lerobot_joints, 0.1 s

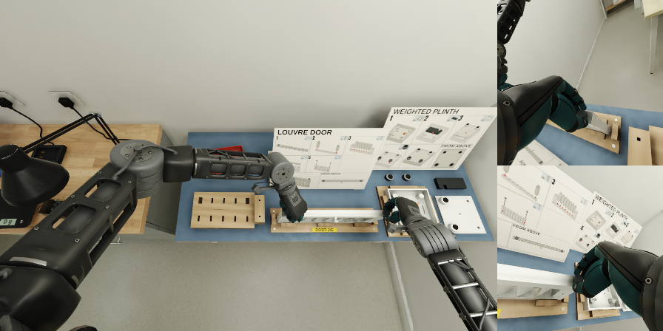R joints -3 58 -23 100 26 -43 44, 483 -414 970, 1 0 -100, 99 -13 1, 13, tips 15 33 124, 23 61 125, 6 61 125, -10 43 56. L joints 61 13 -99 74 104 -53 -75, 391 -78 970, 0 0 -100, 57 82 0, 14, tips 15 -31 124, 23 -60 125, 7 -61 126, -10 -43 55. Torso joints 593. Base. Head 16 67. Camera 216 16 1733, 38 10 -92, 27 -96 0
{"right_j1.pos": -3.1, "right_j2.pos": 57.7, "right_j3.pos": -23.2, "right_j4.pos": 100.2, "right_j5.pos": 25.7, "right_j6.pos": -42.7, "right_j7.pos": 44.1, "right_grip.pos": 14, "right_thumb_x.pos": 15.2, "right_thumb_y.pos": 32.7, "right_thumb_z.pos": 123.7, "right_index_x.pos": 23.1, "right_index_y.pos": 60.9, "right_index_z.pos": 124.9, "right_middle_x.pos": 6.2, "right_middle_y.pos": 61.1, "right_middle_z.pos": 124.7, "right_ring_x.pos": -9.9, "right_ring_y.pos": 42.8, "right_ring_z.pos": 56.0, "left_j1.pos": 60.9, "left_j2.pos": 12.5, "left_j3.pos": -99.0, "left_j4.pos": 74.1, "left_j5.pos": 103.8, "left_j6.pos": -53.2, "left_j7.pos": -75.4, "left_grip.pos": 15, "left_thumb_x.pos": 15.2, "left_thumb_y.pos": -31.3, "left_thumb_z.pos": 124.1, "left_index_x.pos": 23.3, "left_index_y.pos": -60.1, "left_index_z.pos": 125.0, "left_middle_x.pos": 6.7, "left_middle_y.pos": -60.6, "left_middle_z.pos": 125.5, "left_ring_x.pos": -10.1, "left_ring_y.pos": -43.0, "left_ring_z.pos": 55.5, "t1.pos": 593.0, "forward.pos": 0.0, "left.pos": 0.0, "turn_left.pos": 0.0, "pan.pos": 15.6, "tilt.pos": 67.0}

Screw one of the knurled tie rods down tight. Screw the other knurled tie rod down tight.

{"right_j1.pos": -4.1, "right_j2.pos": 54.1, "right_j3.pos": -20.5, "right_j4.pos": 101.3, "right_j5.pos": 19.4, "right_j6.pos": -49.0, "right_j7.pos": 51.5, "right_grip.pos": 0, "right_thumb_x.pos": 17.8, "right_thumb_y.pos": 52.0, "right_thumb_z.pos": 116.7, "right_index_x.pos": 21.4, "right_index_y.pos": 50.4, "right_index_z.pos": 121.1, "right_middle_x.pos": 5.7, "right_middle_y.pos": 50.4, "right_middle_z.pos": 119.8, "right_ring_x.pos": -9.8, "right_ring_y.pos": 42.8, "right_ring_z.pos": 56.0, "left_j1.pos": 61.5, "left_j2.pos": 9.8, "left_j3.pos": -99.1, "left_j4.pos": 70.3, "left_j5.pos": 106.6, "left_j6.pos": -58.6, "left_j7.pos": -83.6, "left_grip.pos": 0, "left_thumb_x.pos": 14.2, "left_thumb_y.pos": -48.1, "left_thumb_z.pos": 119.1, "left_index_x.pos": 22.2, "left_index_y.pos": -53.6, "left_index_z.pos": 123.0, "left_middle_x.pos": 6.2, "left_middle_y.pos": -50.6, "left_middle_z.pos": 121.5, "left_ring_x.pos": -10.0, "left_ring_y.pos": -42.6, "left_ring_z.pos": 55.7, "t1.pos": 591.8, "forward.pos": 0.0, "left.pos": 0.1, "turn_left.pos": 0.0, "pan.pos": 15.6, "tilt.pos": 67.0}
